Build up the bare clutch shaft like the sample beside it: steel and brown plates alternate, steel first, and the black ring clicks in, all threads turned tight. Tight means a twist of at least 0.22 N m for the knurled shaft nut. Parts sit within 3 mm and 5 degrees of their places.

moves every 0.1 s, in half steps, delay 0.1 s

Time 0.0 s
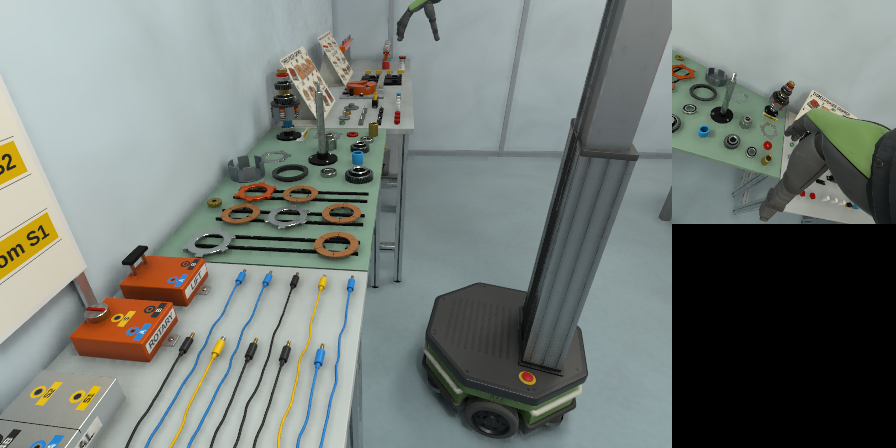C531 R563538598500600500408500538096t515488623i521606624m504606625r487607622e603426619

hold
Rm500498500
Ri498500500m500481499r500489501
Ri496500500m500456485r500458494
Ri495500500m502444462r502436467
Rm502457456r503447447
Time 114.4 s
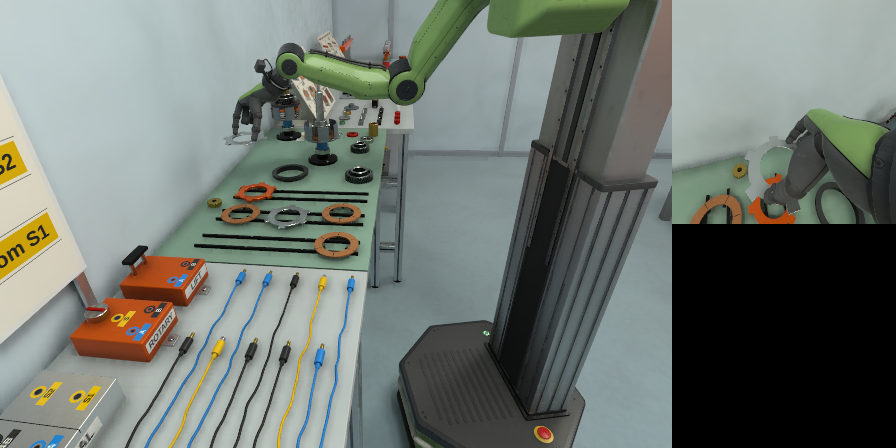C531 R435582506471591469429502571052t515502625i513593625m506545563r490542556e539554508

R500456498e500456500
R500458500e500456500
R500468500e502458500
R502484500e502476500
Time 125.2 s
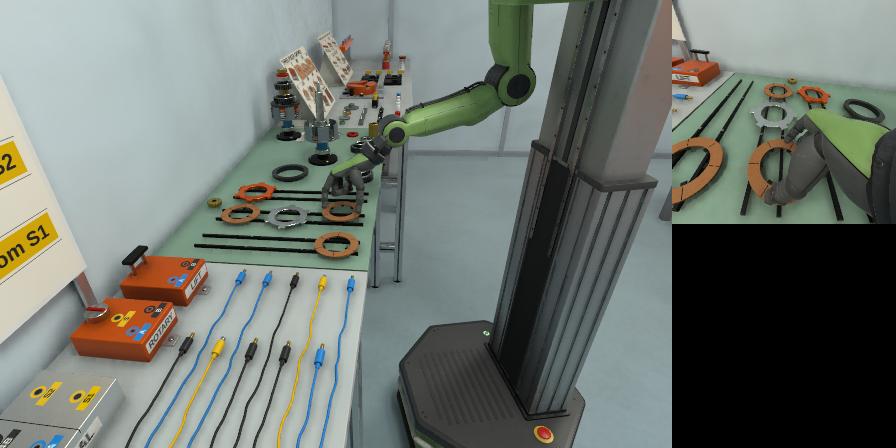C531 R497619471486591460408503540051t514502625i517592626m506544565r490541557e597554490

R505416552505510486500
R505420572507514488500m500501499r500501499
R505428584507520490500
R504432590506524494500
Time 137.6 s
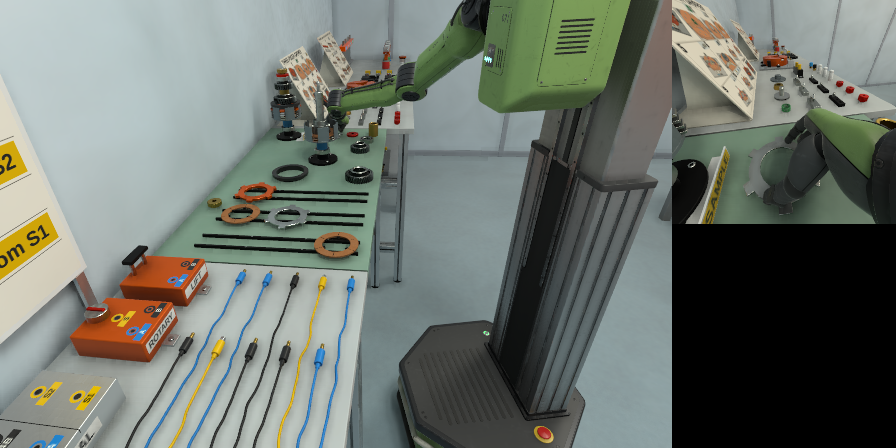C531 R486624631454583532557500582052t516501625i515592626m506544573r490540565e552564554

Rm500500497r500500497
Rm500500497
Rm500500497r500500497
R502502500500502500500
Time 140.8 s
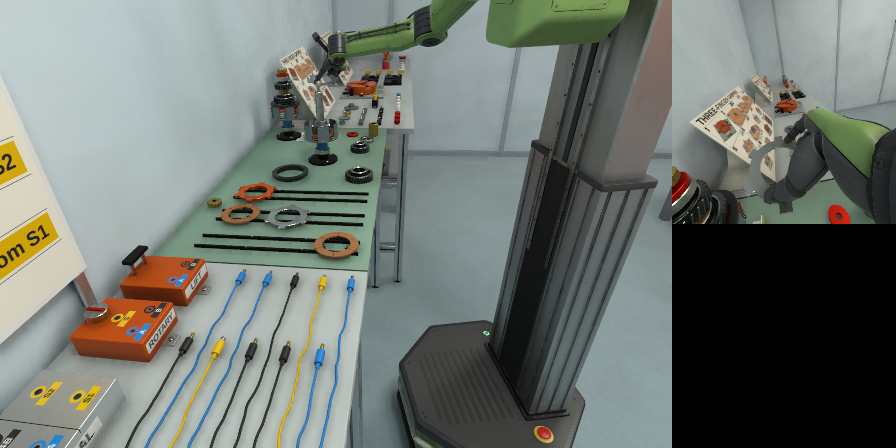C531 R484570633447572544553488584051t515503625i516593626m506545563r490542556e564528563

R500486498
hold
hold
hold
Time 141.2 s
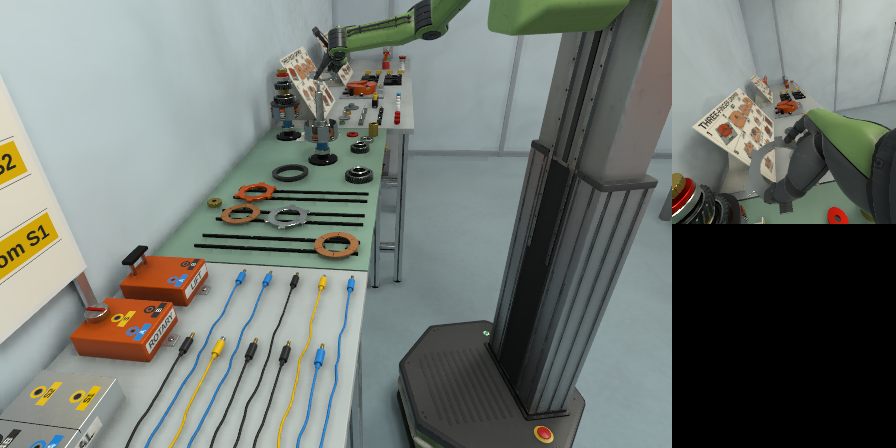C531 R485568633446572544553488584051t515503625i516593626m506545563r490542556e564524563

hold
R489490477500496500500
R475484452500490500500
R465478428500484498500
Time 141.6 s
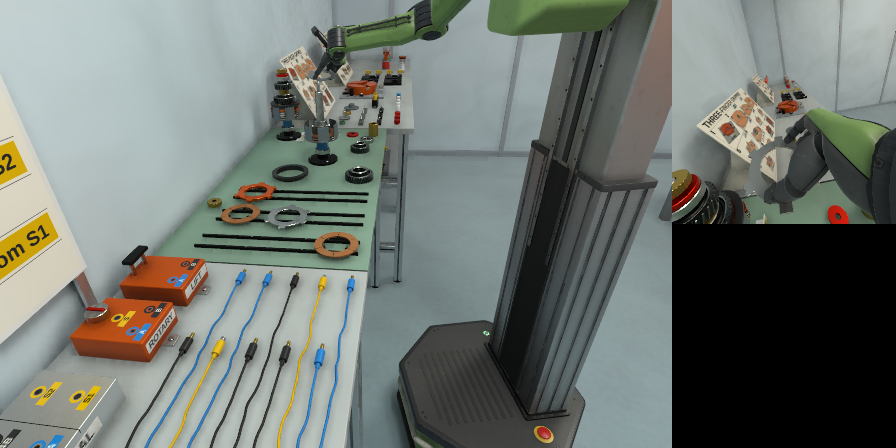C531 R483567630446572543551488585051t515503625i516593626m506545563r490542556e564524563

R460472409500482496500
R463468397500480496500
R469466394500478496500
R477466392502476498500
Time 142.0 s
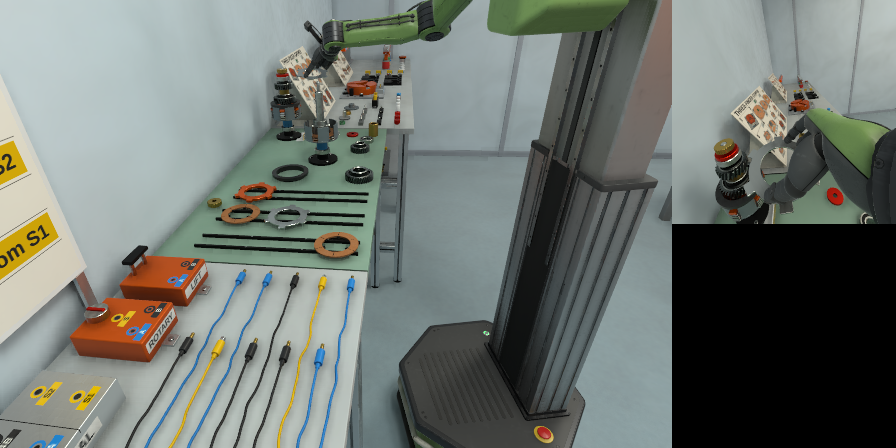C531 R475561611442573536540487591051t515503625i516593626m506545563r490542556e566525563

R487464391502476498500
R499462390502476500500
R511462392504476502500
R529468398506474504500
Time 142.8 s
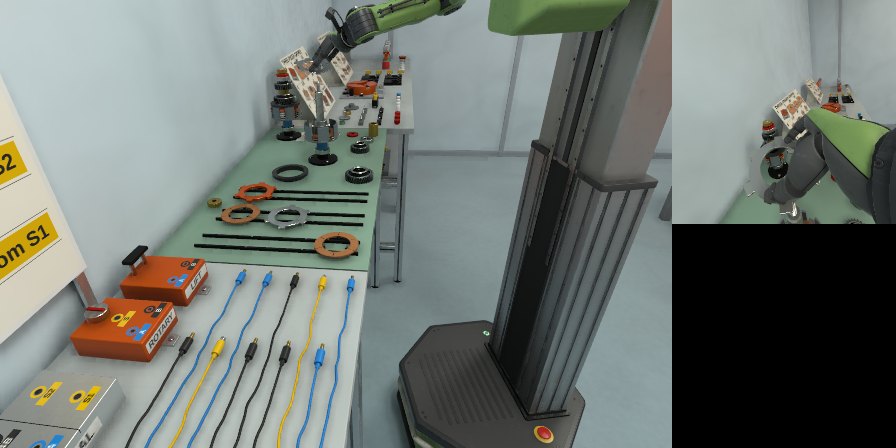C531 R481551572429569517507483598051t515503625i516593626m506545563r490542556e576509571

R514532477490484499500
R507522486
R504510494496498498500
R504504498498500500500
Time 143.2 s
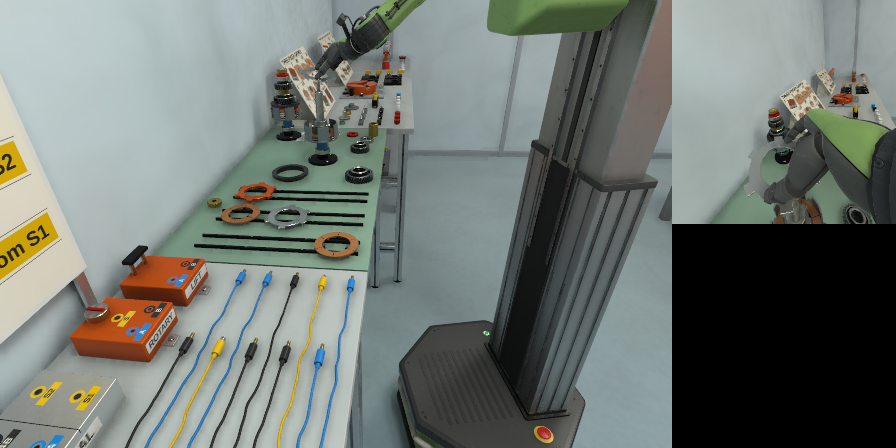C531 R483555568427568507498487599051t515503625i516593626m506545563r490542556e572492575

hold
hold
R498512498500494494500
R498526500499488490500
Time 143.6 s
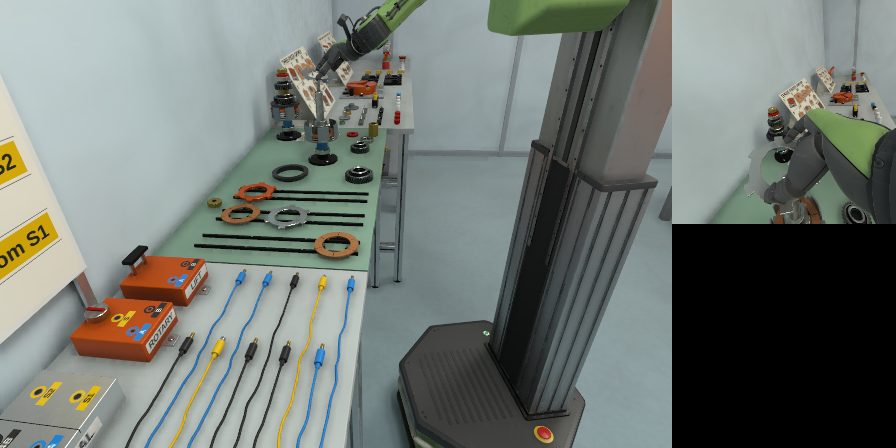C531 R484556568428569506498488599051t515503625i516593626m506545563r490542556e572492575

R498540500499480486500
R498548500497474482500e494488500
R496556504493472482500e478470501
R498556506489474483500
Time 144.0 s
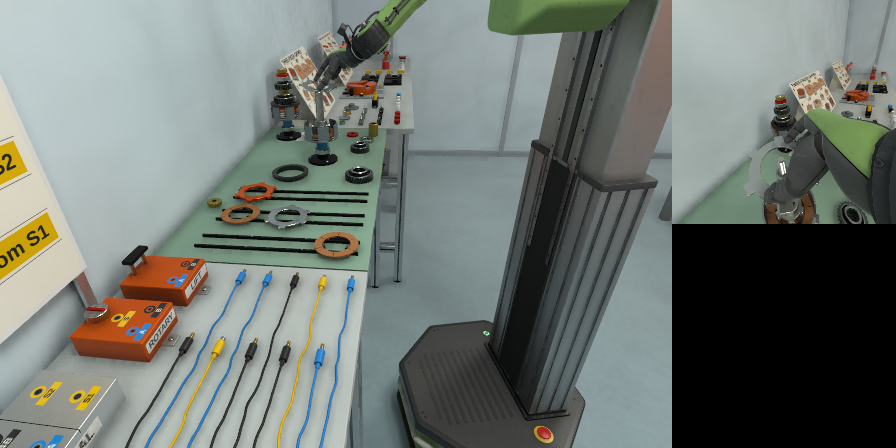C531 R483565567435576495481491598051t515503625i516593626m506545563r490542556e572491575

R501548508489482491500
R502540502490492499500
R504544498496500504500
R502552496
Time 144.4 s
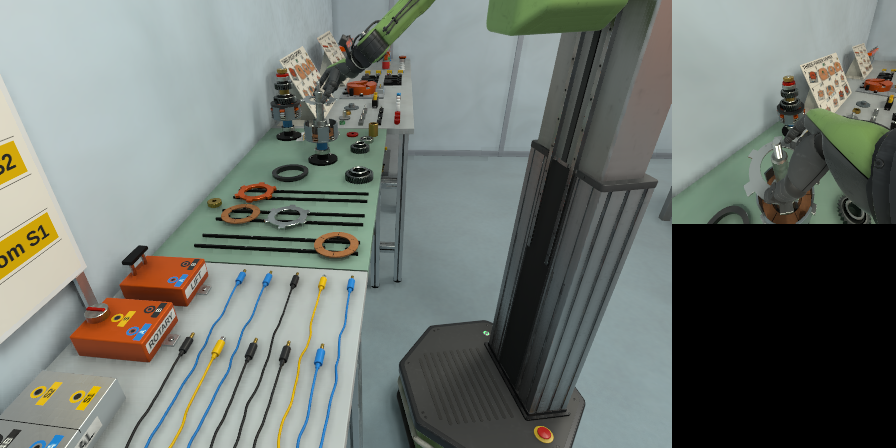C531 R483575568440578482471499596051t515503625i516593626m506545563r490542556e575495575

R496560496500502498500
R492558495502500494500
R492546495502500494500
R496532498500500496500
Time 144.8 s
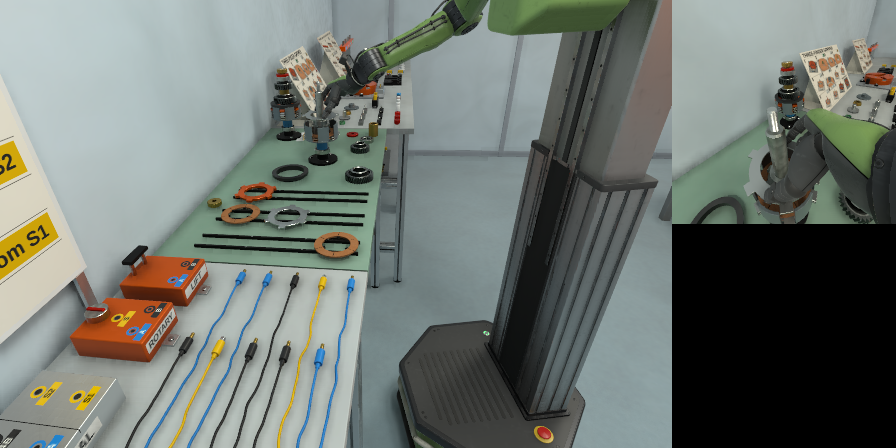C531 R483587568442580484471498596051t515503625i516593626m506545563r490542556e586522566

R500520500500500498500
R502516500500500498500t502543494i502456493m500500499r500501500
R500508500t502532498i501467498m500500502r500500502
Rt500510501i499489501m500499507r500498506
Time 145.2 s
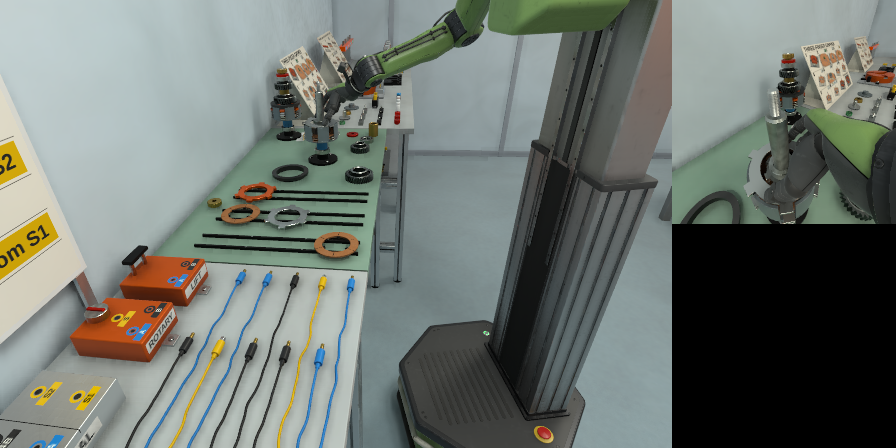C531 R483592567443581484471499596051t515502625i516592626m506545563r490543556e587529561

Rt500494500i499504500m500500508r500497507
Rt500492499i499507499m500500506r500499505
Rt501491499i500508499m500500505r500500506
Ri500505499r500500504
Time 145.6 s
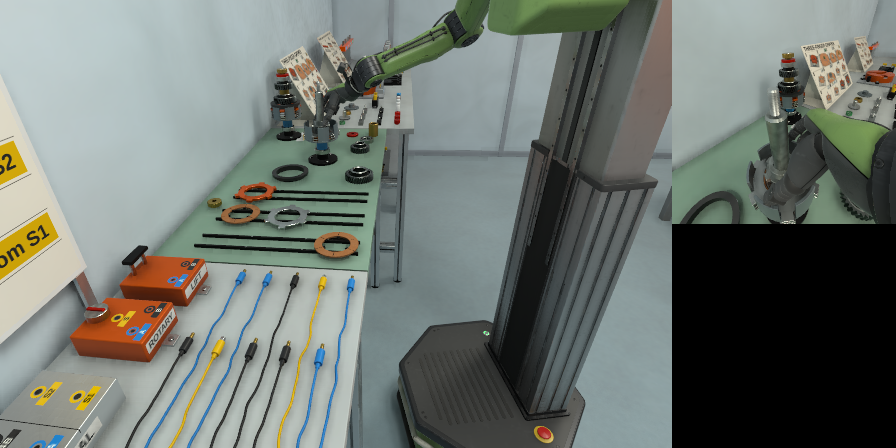C531 R483592568443580484471499596056t515500626i515597626m506544571r490541562e587529561

Rt500492498i500501500
R500500496t499492498
R500500496t499491497i500499500
Rt499490497
R502498498
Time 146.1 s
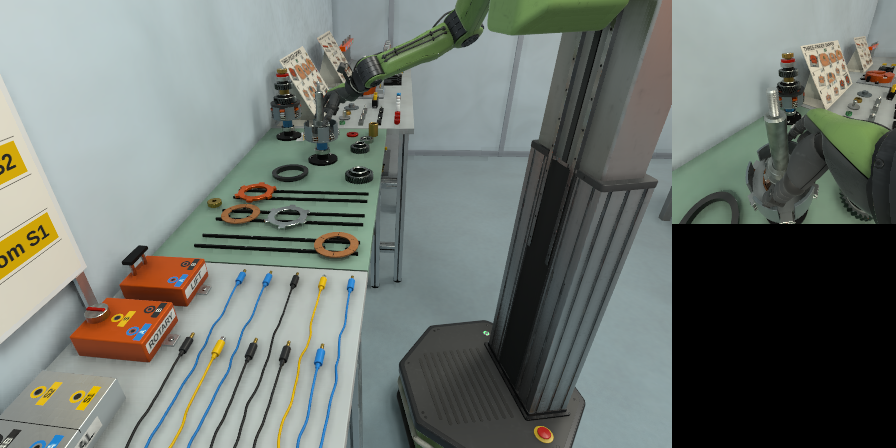C531 R483592568443581484472499596058t516499625i515599625m506544574r490540566e587529561

R512482501t499489498
R522464505t499496499
R533456510500502498500t500503501
R541458513498506496500t500507502i500499500
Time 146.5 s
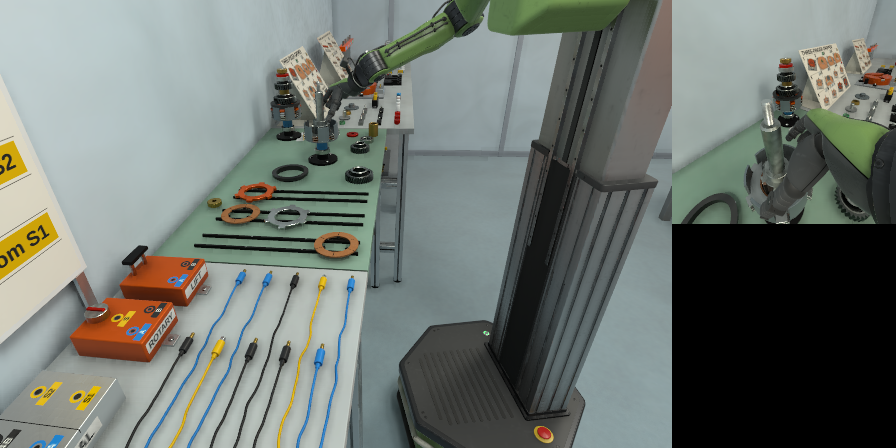C531 R486587569443580484472499596067t515489623i515598625m506544574r490540566e587523565

R544466509500512494500t500511502i500493501r500500499
R544476497500514494500t500503501i500499500r500499500
R550500467497506490500t500508501i500493501m500500499r500500499
R556520436493492486500t500499499i500503499m500500501r500500501
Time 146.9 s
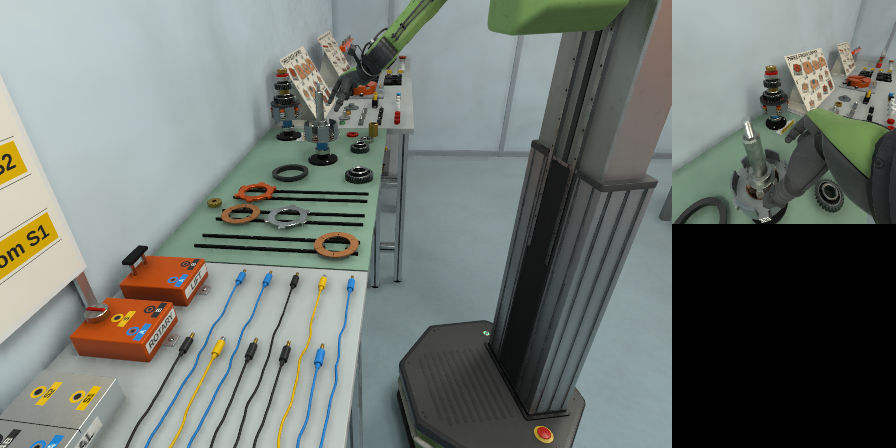C531 R494581569445583488479500598057t515498625i515595626m506544574r490540566e579498574

R556532415489480485500
R546532407489472487500m500500501
R528526402490466493500t500498500i500501500
R511518398494464500500
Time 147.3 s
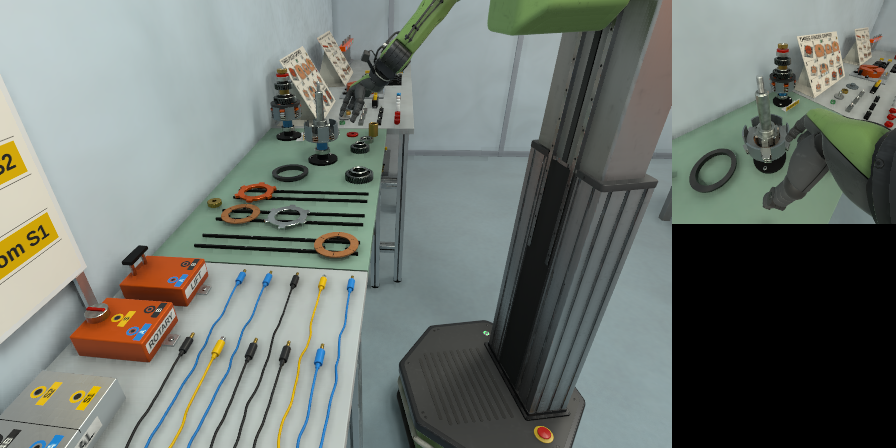C531 R505587551456586475465509593058t515497624i515597625m506544575r490540566e583500574

R489508399496464506500
R472500402499466512500
R454494409503468516500
R439492416507472518500
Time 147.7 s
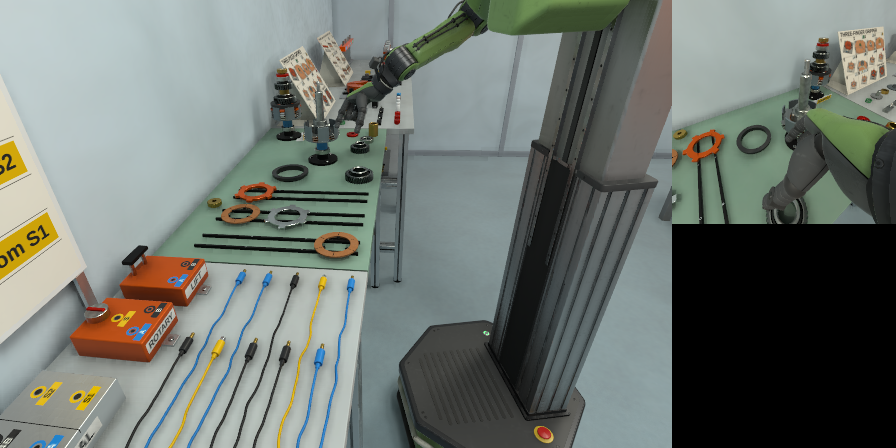C531 R502588531459584463443508582059t515497624i515597625m506544575r490540566e597522564

R425492423509476519500
R414494430511482517500
R406500438511486513500
R401508444509490509500
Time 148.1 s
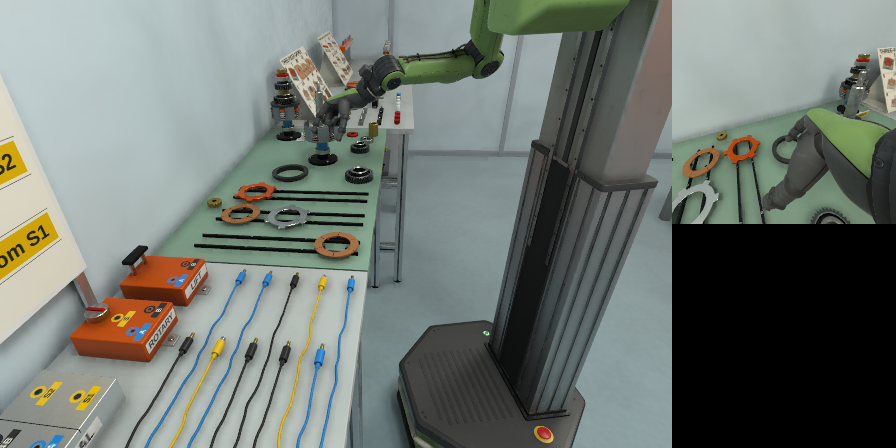C531 R486587515455581462431495572059t515497624i515596625m506544575r490540566e597547543

R401518449506492502500
R401526453504494498500
R405536454502494494500
R407542454501494492500
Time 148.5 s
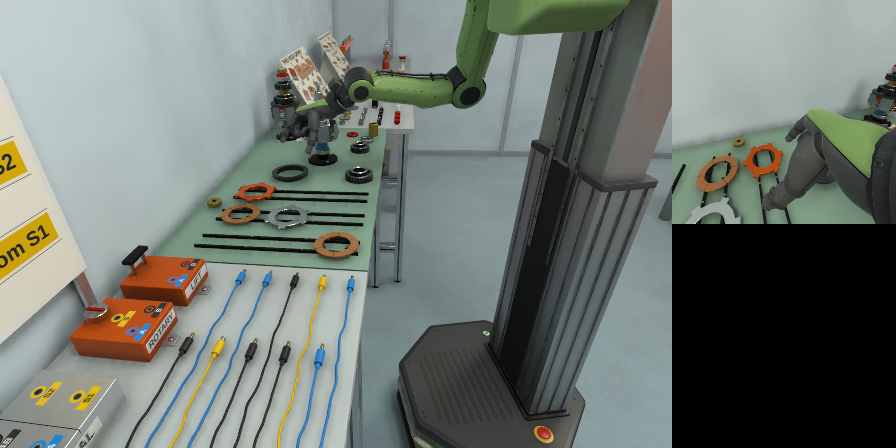C531 R468590506456582463427492568059t515497624i515597625m506544575r490540566e580561521

R411550454501494490500
R417554453499492490500
R425558449499492492500
R433556448498490494500
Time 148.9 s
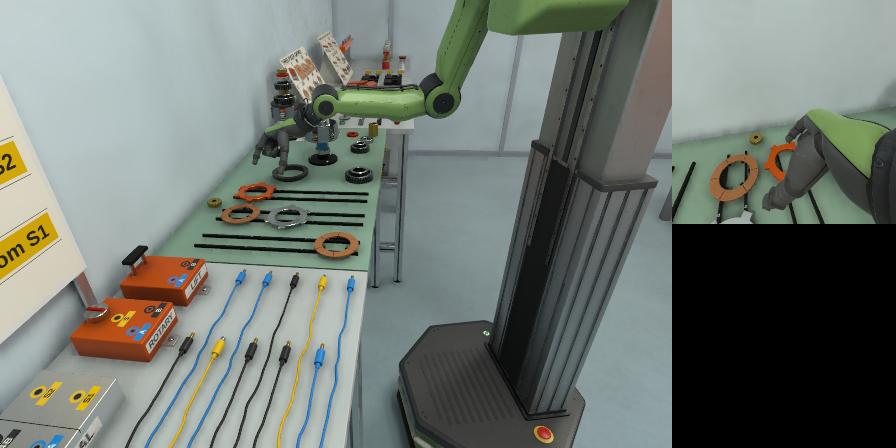C531 R447602494464585460423497564059t515497624i515597625m506544575r490540566e560563505

R451548455498492496500
R468534468500494498500
R487518485500496500500
R496506496
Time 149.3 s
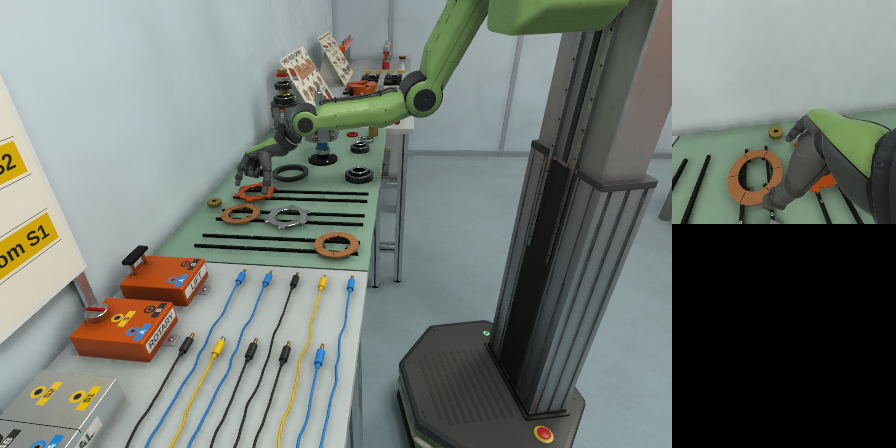C531 R438610485469585458419500559059t515497624i515596625m506544575r490540566e547559497

hold
R500500502
R498502498
R487514483500496500500
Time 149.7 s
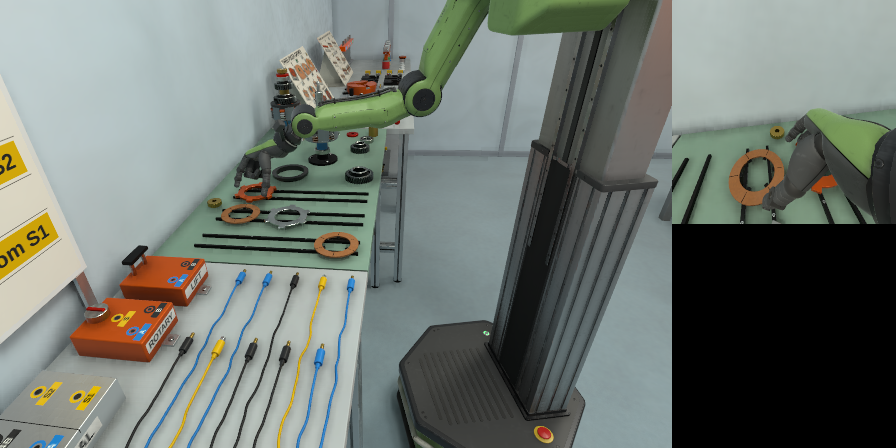C531 R438611485469585458419500559059t515497624i515596625m506544575r490540566e546559496

R476528466500494500500
R473540458500492500500
R474544462500494500500
R482538475500496500500
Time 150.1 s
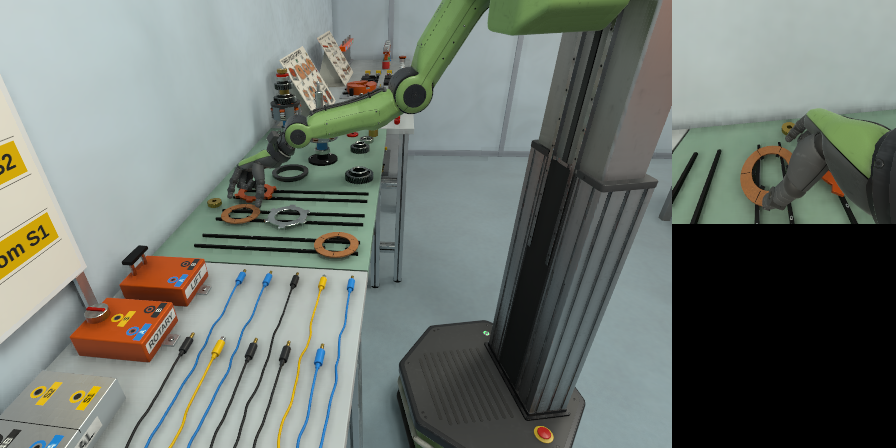C531 R433617478471585456417500555059t515497624i515596625m506544575r490540566e540556492

R491526487500498500500
hold
R500504500
hold
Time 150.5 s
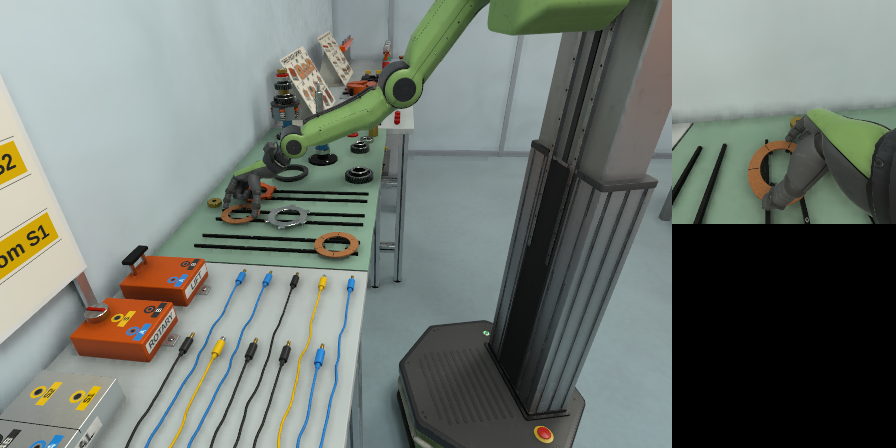C531 R431621476471585455416500554059t515497624i515597625m506544575r490540566e533552490

R500502500
Rt500504500i500495500
Rt500512500i500488500
Ri500488500
Rt499502500i500498500
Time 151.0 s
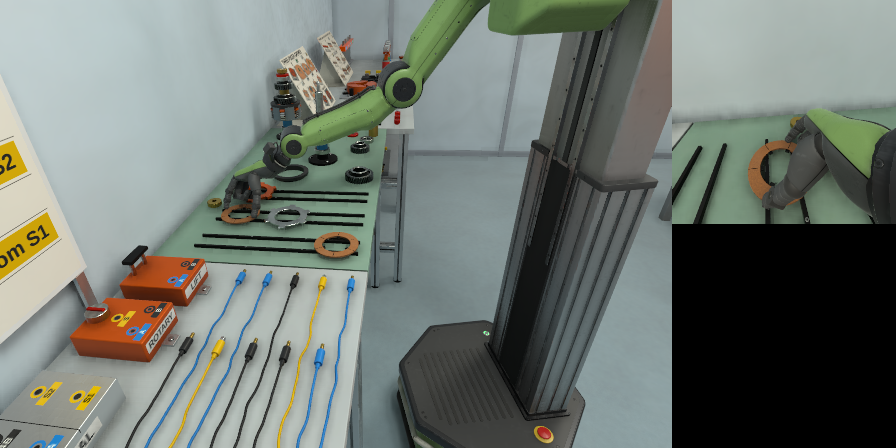C531 R431621476471585455416500554054t516500624i515592625m506544575r490540566e533552490

Rt500517501i501483501m500500498r500500498
Rt501534498i502466497m500500497r500500497
Rt502546493i503454492m500500497
Rm500500497r500500497
Rm500500497r500500497
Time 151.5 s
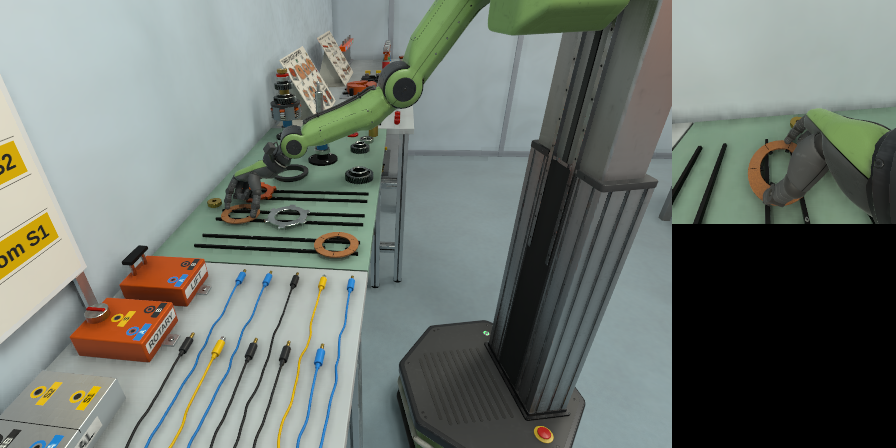C531 R431621476471585455416500554052t516501625i515591625m506544572r490540564e533552490

Rm500500497
Rt502546492m500500497r500500497
R500500502
R500486502m500500497r500501497
R502464502
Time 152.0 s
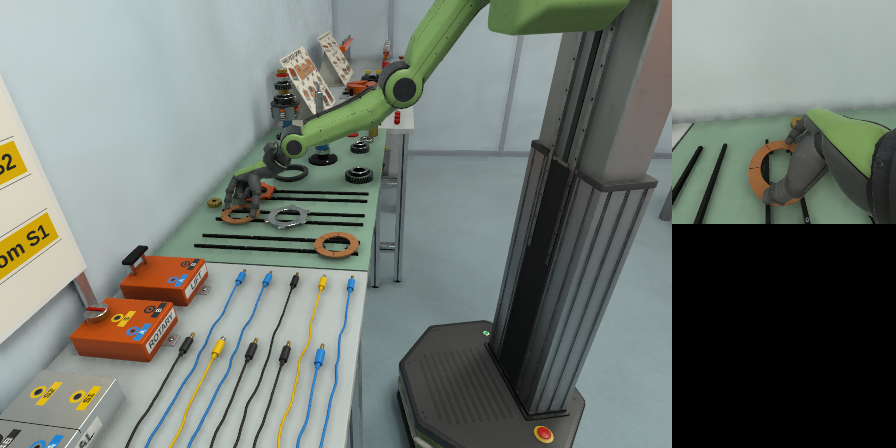C531 R431621476471585456416499554051t516502625i514592625m506544568r490540560e534552490

R504432506500502500500m500500497r500501498
R509410517500504500500
R518398529500508502500m500501498r500501498
R525398540500510502500
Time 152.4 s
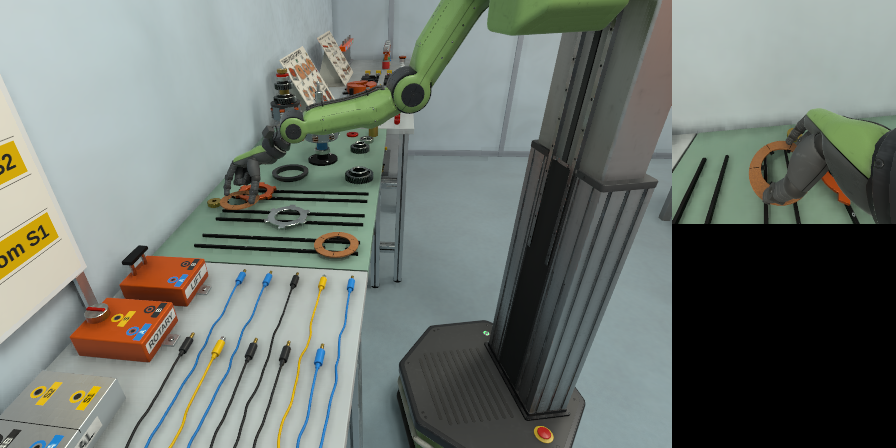C531 R432610478471585456417500555051t517502625i513592625m506544564r490541557e540556492

R533402548500512500500
R539406555500514500500
R544412557500516502500
R548416561500518502500
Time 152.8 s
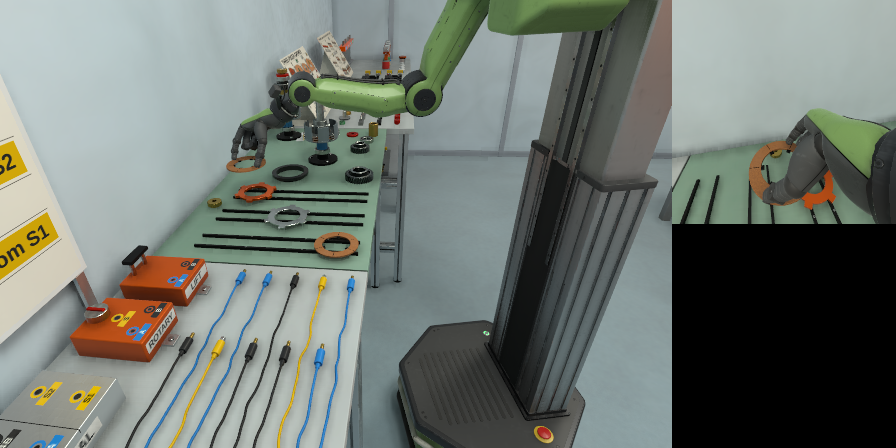C531 R439589488467585459422499562052t517502625i513592625m506545563r490542556e548559499

R554420566500520502500
R558424568502522502500
R562430568502522502500
R564436570502524504500
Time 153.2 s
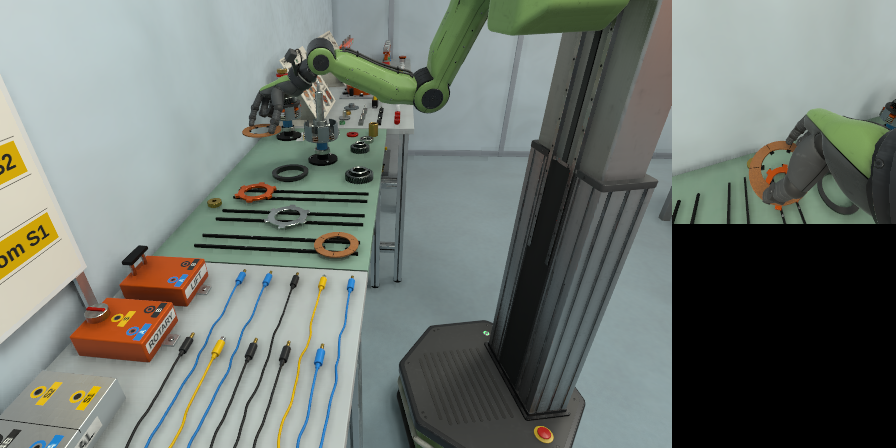C531 R448575499461584463430498571052t517502625i513592625m506545563r490542556e555560511

R565442574502528504500
R567446577502530504500
R567452580502532506500
R567460586501534508500
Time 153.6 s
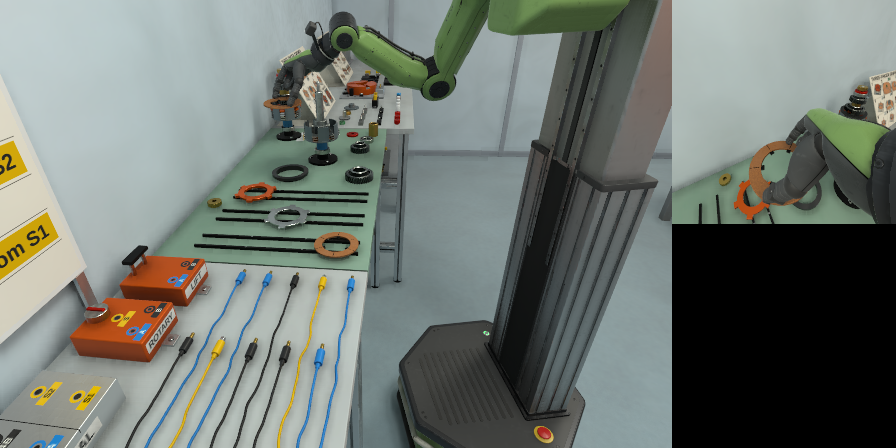C531 R463560516451583474446495584052t517502625i513592625m506545563r490542556e564556529

R564468592501536510500
R560474596503536512500
R550484597503536512500
R540492597503532512500
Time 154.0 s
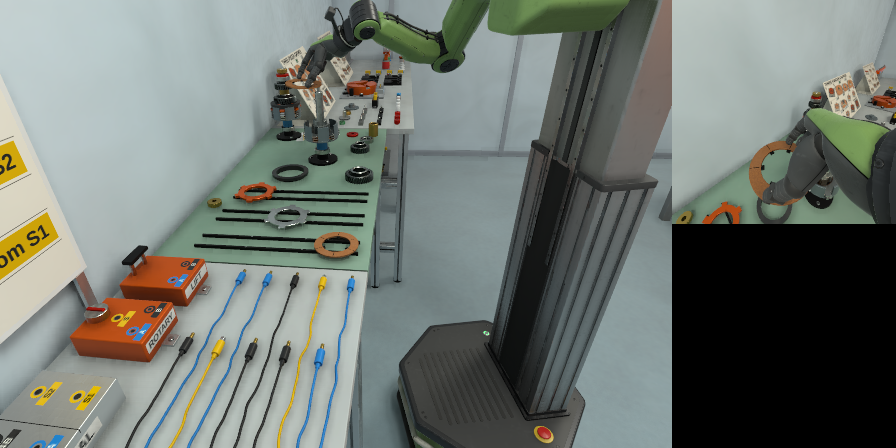C531 R476553535441580488468491594052t517502625i513592625m506545563r490542556e574541552

R530502594501528512500
R524508590501526514500
R515512583499520514500
R509514577499516512500
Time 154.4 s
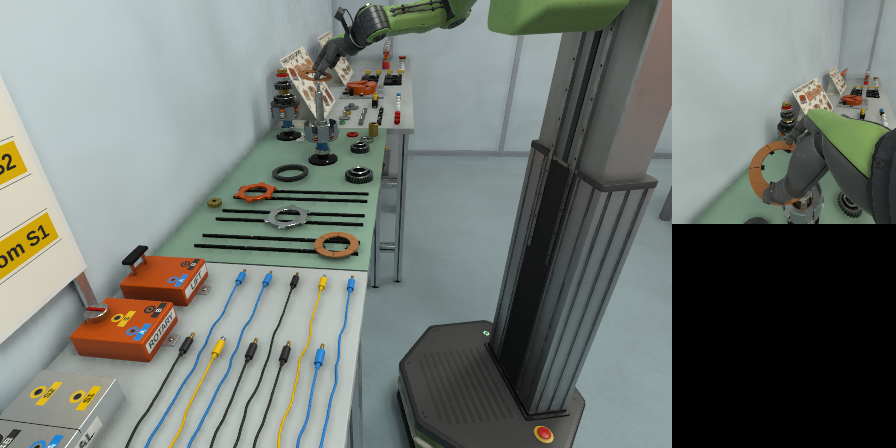C531 R483553555432574502489487599052t517502625i513592625m506545563r490542556e579514570

R502512558499512510500
R500510538498508506500
R501506518
hold
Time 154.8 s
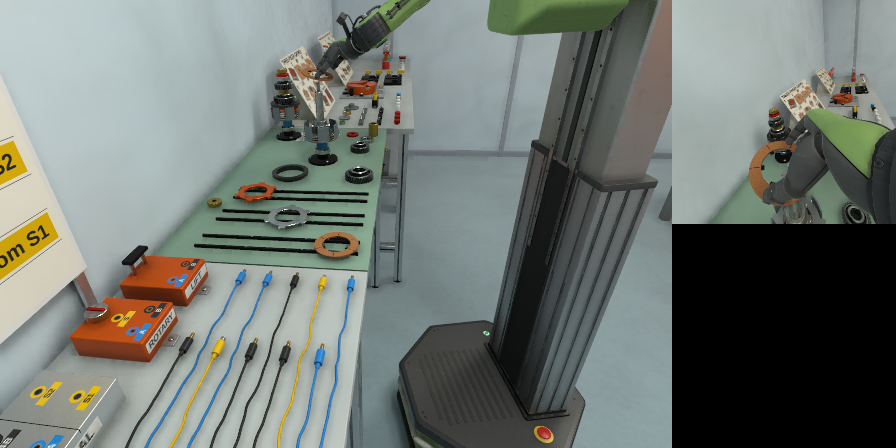C531 R484555567428569507498488599052t517502625i513592625m506545563r490542556e573494575

R502500500500500500500
hold
hold
R500514498498494496500
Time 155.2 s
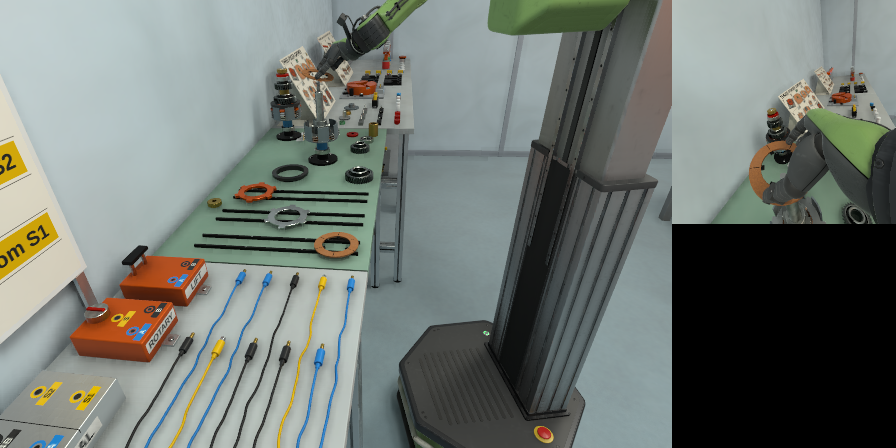C531 R484555568427568507499488599052t517502625i513592625m506545563r490542556e572492575

R498530498499486490500
R496550500495478486500
R498562502489476485500
R500560504487482491500
